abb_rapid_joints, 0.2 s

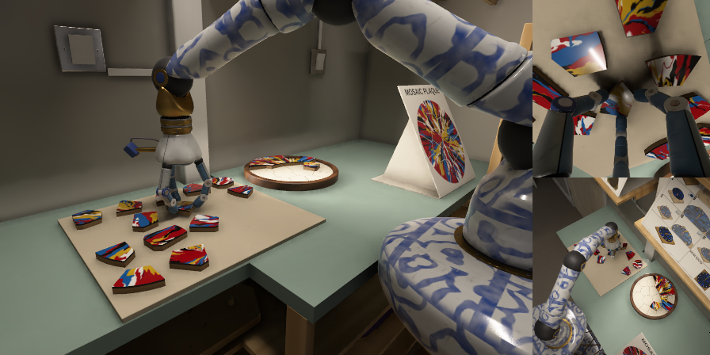R joints -25 51 0 68 0 61 90, 590 248 31, 0 0 -100, 42 -91 0, 43, tips 0 -29 146, 25 15 146, -26 15 146. Torso joints 522. Base. Camera 28 541 294, 68 -66 -32, -69 -72 1
MoveAbsJ [-24.9,50.6,0.3,68.4,-0.1,60.8,90.1], vmax, fine, tool0;
g_MoveTo 42.8;
Set_thumb [0.0,-29.0,146.3];
Set_index [25.5,14.5,146.2];
Set_middle [-25.9,14.9,146.5];
Set_torso [521.8];
Set_base [0.0,0.0,0.0];

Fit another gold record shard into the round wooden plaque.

MoveAbsJ [-24.3,49.1,0.5,68.5,-0.3,62.2,88.3], vmax, fine, tool0;
g_MoveTo 27.8;
Set_thumb [0.0,-23.8,144.7];
Set_index [19.2,11.1,143.7];
Set_middle [-18.5,10.9,144.5];
